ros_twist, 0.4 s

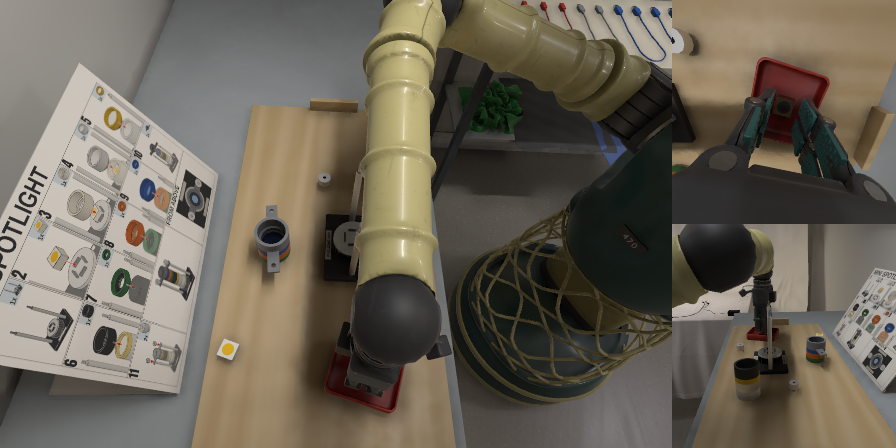R 779 11 60, 0 1 -100, 66 75 1, 34. Camera 895 86 655, -25 -46 -85, -91 41 5

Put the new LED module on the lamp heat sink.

twist: {linear: {x: 0.144, y: -0.092, z: 0.089}, angular: {x: 0.00, y: 0.00, z: 0.00}}
gripper: {position: 0.038}
